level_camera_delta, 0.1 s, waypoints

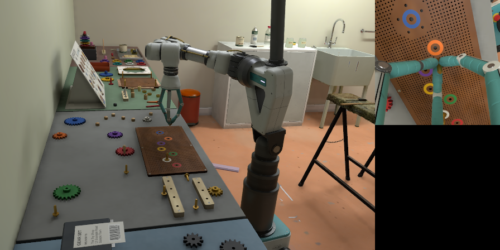R -45 532 1362, 2 100 -1, 82 -2 -57, 3, tips 0 -6 199, 8 5 199, -8 5 199. Base. Camera 625, 2 37 93, 100 -6 0

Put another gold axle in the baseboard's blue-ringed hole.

R460517556502500502497t500506498i494496498m507495497 B500500500
